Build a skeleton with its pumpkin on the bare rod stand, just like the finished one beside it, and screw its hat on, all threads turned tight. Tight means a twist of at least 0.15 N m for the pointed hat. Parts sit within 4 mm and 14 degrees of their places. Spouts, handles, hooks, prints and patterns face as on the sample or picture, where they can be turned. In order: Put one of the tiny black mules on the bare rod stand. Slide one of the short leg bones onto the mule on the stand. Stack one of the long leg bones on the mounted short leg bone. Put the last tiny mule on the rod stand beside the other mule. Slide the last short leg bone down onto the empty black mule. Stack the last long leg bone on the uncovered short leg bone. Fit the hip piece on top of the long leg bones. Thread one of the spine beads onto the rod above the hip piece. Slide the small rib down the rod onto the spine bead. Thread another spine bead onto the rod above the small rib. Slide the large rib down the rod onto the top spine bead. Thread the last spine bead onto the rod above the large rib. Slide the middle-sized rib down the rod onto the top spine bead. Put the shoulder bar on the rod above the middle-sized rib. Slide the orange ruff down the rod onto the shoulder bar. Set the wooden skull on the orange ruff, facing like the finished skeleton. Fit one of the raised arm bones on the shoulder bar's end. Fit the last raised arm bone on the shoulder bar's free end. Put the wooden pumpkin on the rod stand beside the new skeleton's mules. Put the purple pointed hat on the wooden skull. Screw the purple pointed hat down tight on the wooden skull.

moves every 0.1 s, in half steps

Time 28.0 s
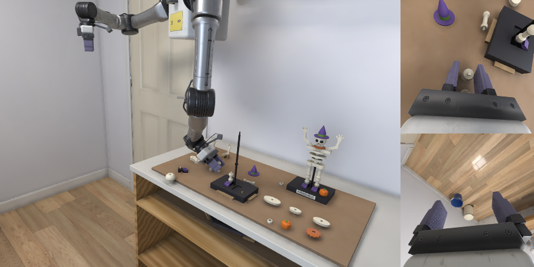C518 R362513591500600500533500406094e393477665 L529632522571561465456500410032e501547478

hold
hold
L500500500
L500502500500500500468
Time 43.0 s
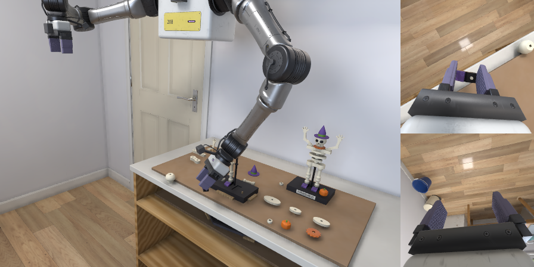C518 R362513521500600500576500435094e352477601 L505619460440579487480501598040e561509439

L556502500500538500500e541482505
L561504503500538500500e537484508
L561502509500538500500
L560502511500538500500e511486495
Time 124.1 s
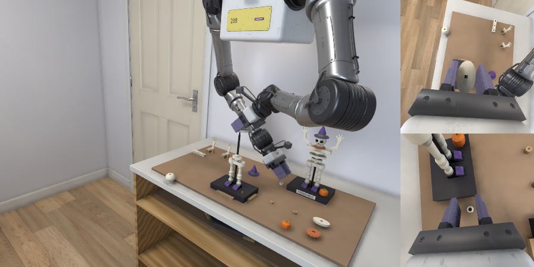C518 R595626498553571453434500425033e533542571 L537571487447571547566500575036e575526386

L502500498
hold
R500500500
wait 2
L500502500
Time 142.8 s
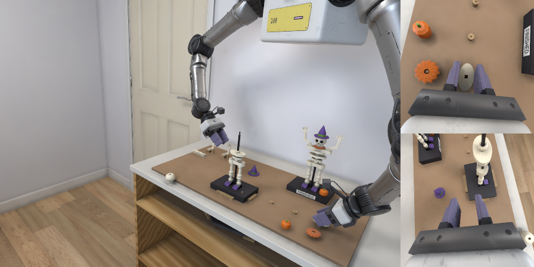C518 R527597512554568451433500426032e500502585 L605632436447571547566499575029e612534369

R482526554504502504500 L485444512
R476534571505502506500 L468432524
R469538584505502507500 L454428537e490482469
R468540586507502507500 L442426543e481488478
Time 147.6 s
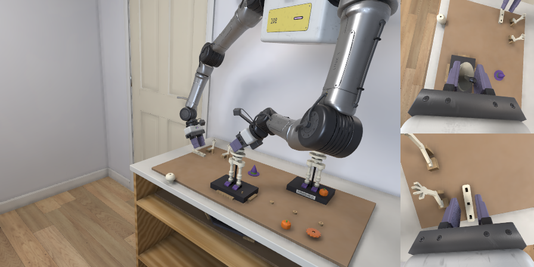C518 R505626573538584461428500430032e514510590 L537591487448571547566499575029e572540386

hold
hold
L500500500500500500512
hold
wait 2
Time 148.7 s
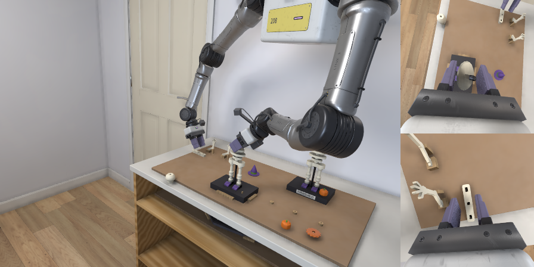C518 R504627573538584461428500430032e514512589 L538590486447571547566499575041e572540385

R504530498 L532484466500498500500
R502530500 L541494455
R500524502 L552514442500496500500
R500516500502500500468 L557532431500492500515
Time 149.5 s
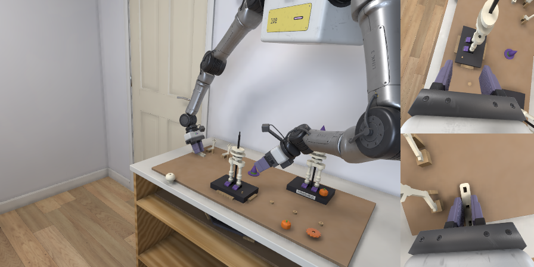C518 R505634573538584461428500430017e516520582 L559599461443571542559499581056e595534367

R500502500 L530528462498494500500
L519518476500496500500
L509510487
hold
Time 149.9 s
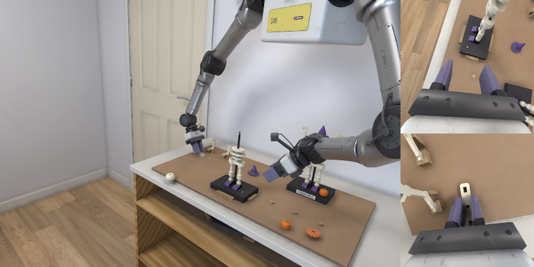C518 R505634573538584461428500430017e516520582 L564603455442571540556500583056e601533365

hold
hold
hold
R502484498 L509506489
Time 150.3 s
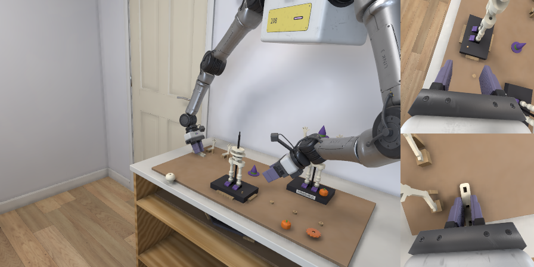C518 R505634573538584461428500430017e516520582 L564603455442571540556500583056e601533365

R506464495 L519516474500498500500
R518444484 L533526458500496500500e524486485
R534434466500498500500 L544536445500494500500e530484482
R546430448 L553542434500490500500e538482484
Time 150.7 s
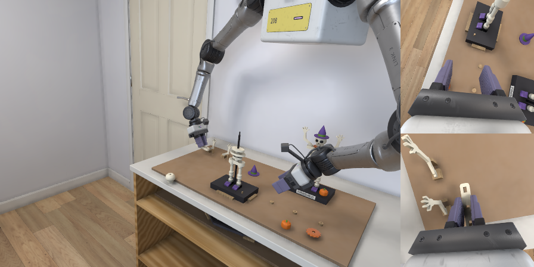C518 R510622567538584462429500430017e514507593 L572610445440571538553500585056e606530362

R554430440498498498500 L555544431500490500500
R557432433 L555544431500490500500
R554434429500498498500e480450516 L554544429500490500500
R552436426e475458507 L553542434500490500500
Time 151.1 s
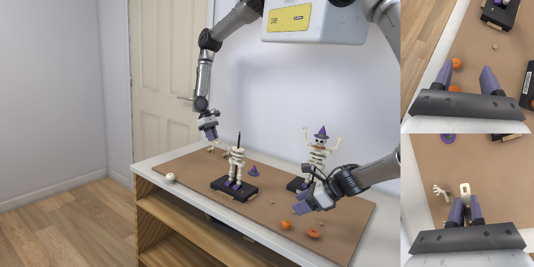C518 R522607553539584462430500429017e511493600 L585619430438571533547500588056e614527359

R548436424500496500500e472466499 L546538440498492500500
R546438422 L535528456
R539438419 L523518471500498500500
R535440416500498498500 L511510487
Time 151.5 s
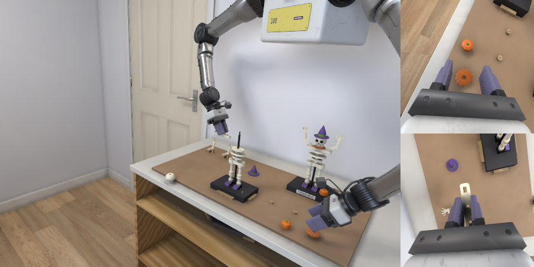C518 R532593536539584463431500427017e506488599 L591625421436570531544500590056e616526359

R531442414500496498500 L504502498
R524444411
R520446407500498500500
R513448406500498500500
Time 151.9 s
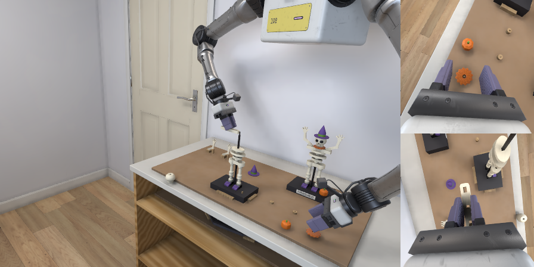C518 R536583519541584464433501426017e504491596 L592625421436571531544500590056e616526359

R507448405500498500500
R505452403500498500500e466538448
R505456403e461540436
R506466407
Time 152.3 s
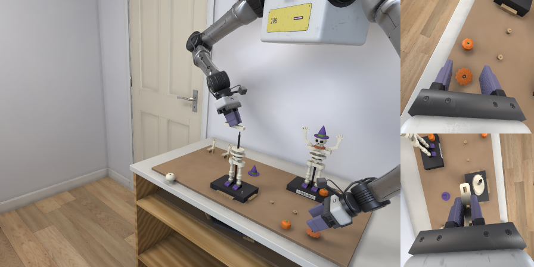C518 R538572498541584465434501425017e497499585 L592625421436571531544500590056e616526359

R509480416500498500500
R513496440
R516506464
R512508485
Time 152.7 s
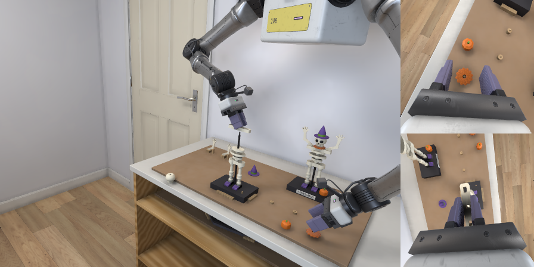C518 R541570484541584465435501424017e494508574 L592625421436571531544500590056e616526359

hold
hold
hold
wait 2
R500502502
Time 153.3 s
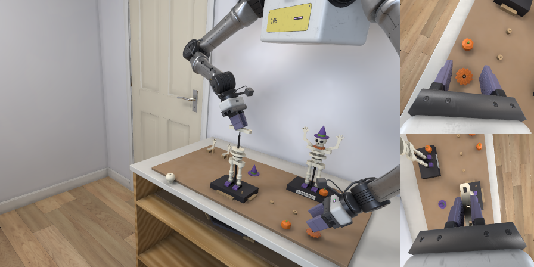C518 R541571483541584465435501424017e495509573 L592625421436571531544500590056e616526359

R500506502
R500510500
R500512500
R500512500
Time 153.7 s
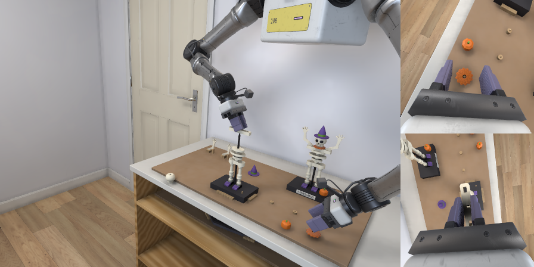C518 R541573484541584465435501424017e495509573 L592625421436571531544500590056e616526359

R500512500
R500512500
R500512500
R500510500
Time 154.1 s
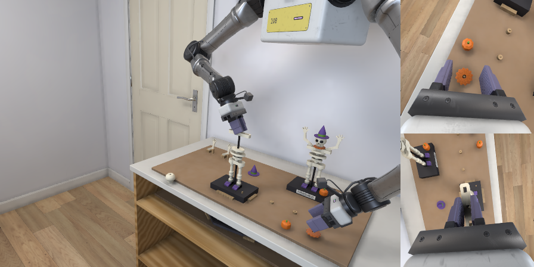C518 R541575483541584465435501424017e495510573 L592625421436571531544500590056e616526359

R500506500
hold
hold
R500520500e497502492
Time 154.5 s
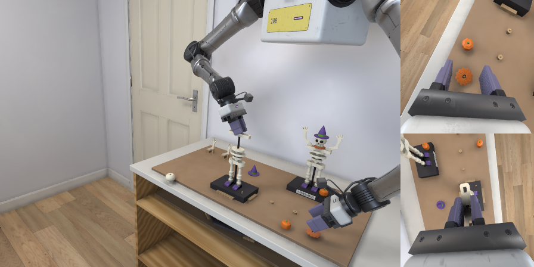C518 R541576484541584465435501424017e496511572 L592625421436571531544500590056e616526359

R500540500
R500550500
R500548502
R500536500
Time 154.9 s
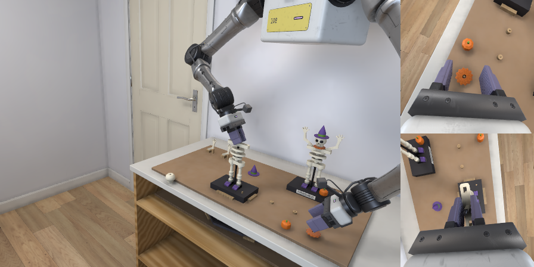C518 R541587484541584465435501424017e497513570 L592625421436571531544500590056e616526359

R500522500
R500510500
hold
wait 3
R500500500502500500511
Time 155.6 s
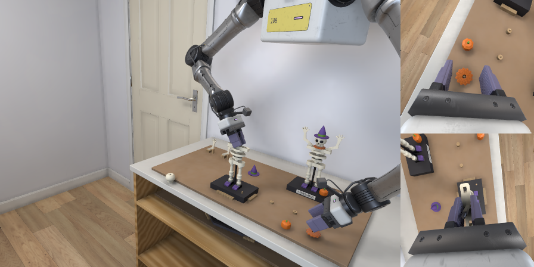C518 R541589484541584465435501424017e498515569 L592625421436571531544500590056e616526359

hold
hold
hold
hold
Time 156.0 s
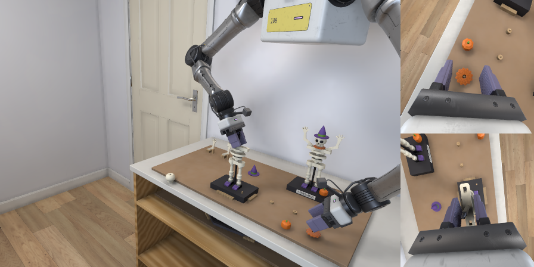C518 R541589484541585466435501424028e497515569 L592625421436571531544500590056e616526359

hold
R494494505 L500508500
R483484514 L502518498
R468480522498504500500 L502526500
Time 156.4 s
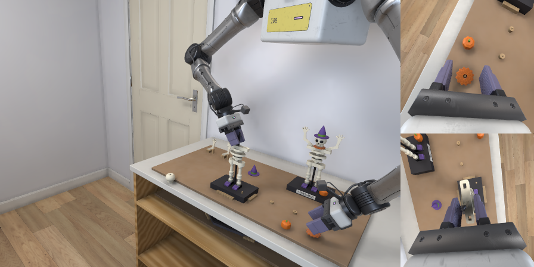C518 R540587485541584466435501424028e497513570 L592627421436571531544500590056e616527360

R457482525494510497500 L500530500
R448490522489518491500e490460533 L500528500
R435506515487524489500 L500520500
R433518510485528490530 L500512500500500500497
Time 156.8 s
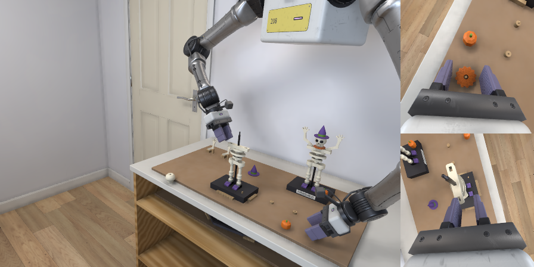C518 R526586489540579453424500435028e495505578 L592632421436570531544500590056e615530364

R438524505483530492500
R444526506485530494500
R454524503487526493500 L500500498500500500497
R464518502489520495500 L500500498500500500497
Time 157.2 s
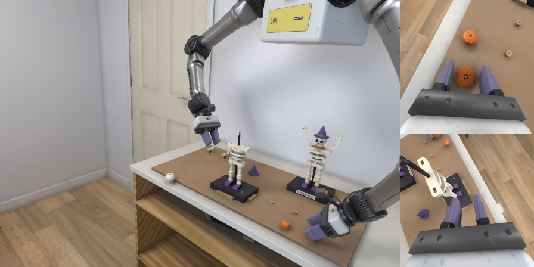C518 R515591490533571437412498452028e496504580 L592633421436570531544500590050e615531365

R474512501494514499500 L500500498500500500497
R486508502496508498500 L500500500500500500497
R494504501498504500500 L500500500500500500497
L500500500500500500497
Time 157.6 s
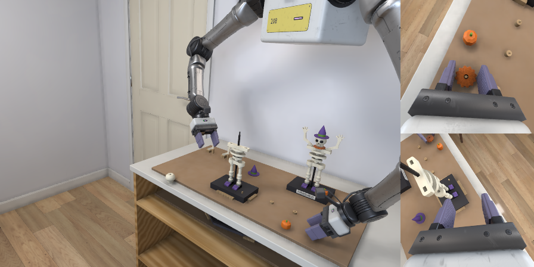C518 R512592490529569434410497457058e498505581 L592633421436570531544500590044e615531365

R500498500500500500500 L500500500500500500497
L500500500500500500497
L500500500500500500497
L500500500500500500497
hold
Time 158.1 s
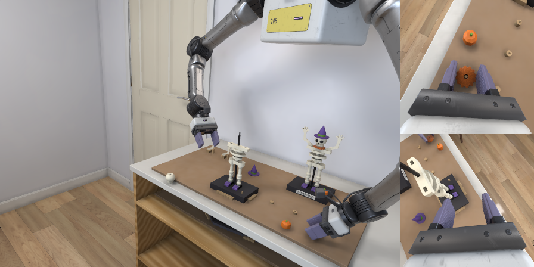C518 R512592490530569434410497457058e498505581 L592633421436570531544500590040e615531365

L500500500500500500497
hold
R492508501500504500500 L500490500
R476520505500510500500 L500472500
R460532506500518500500 L493456509500500500497
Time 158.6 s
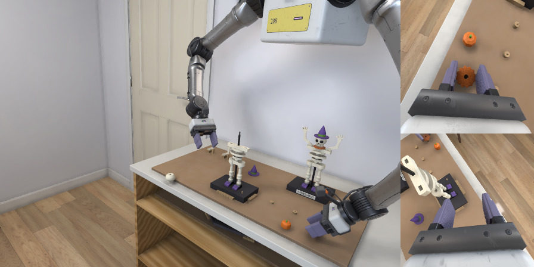C518 R510594491527569433408497460058e499506581 L592630421436570531544500590039e616529363

R447542508502528500500 L481444524e501478474
R439548509502534498500 L465436542e496484480
R439546509502538498500 L452436556e493492491
R445544510502540500500 L447438566e490504501
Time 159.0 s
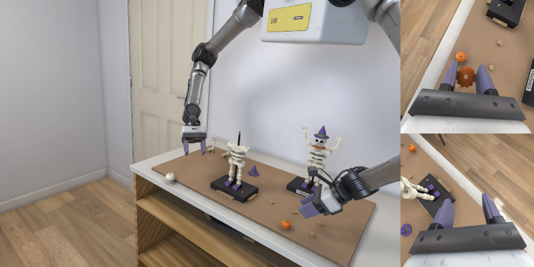C518 R499603492514569429402499479058e505513580 L586619427436571531544500590038e615525358

R445542510502540500500 L444440571e485512508
R445542510502538500500 L442440571e479518514
R445544510500538500500 L444440571e474520519
R441546511500538500500 L443440569e470524523
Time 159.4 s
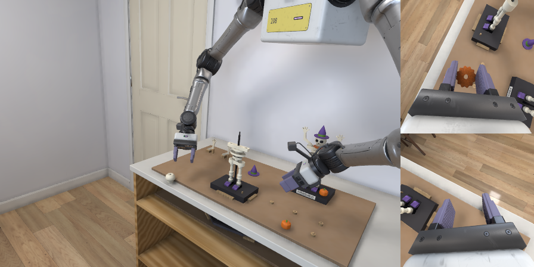C518 R485613495491570429401500512058e512520578 L572604445436571531544500590038e611529361

R441548511502538500500 L445438569e469526530
R443542511502532500500 L446436571e466528534
R455534509502522500500 L445438569e462530541
R473524507502512500500 L447438568e461530545
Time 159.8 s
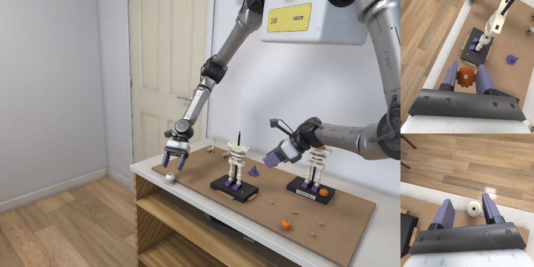C518 R474622497476571434406500534058e517528571 L560590460436571531544500590038e603535368

L447436568500498502500e457530551
R498502502 L447436568
R500500502500500500500 L445436569
L445444565
